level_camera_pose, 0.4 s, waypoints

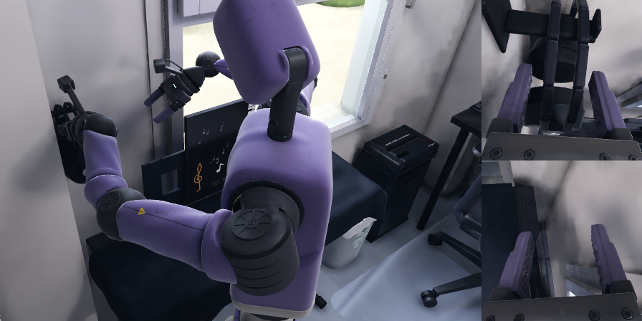R -175 571 933, -73 64 -23, -52 -31 79, 49. L -334 555 820, -54 44 72, 80 0 60, 49. Camera 1634, 4 61 79, 100 -7 0
R456643483427564477448469579049 L416639455446544572580500560049

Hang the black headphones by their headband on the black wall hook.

L417638454446544572580500560049
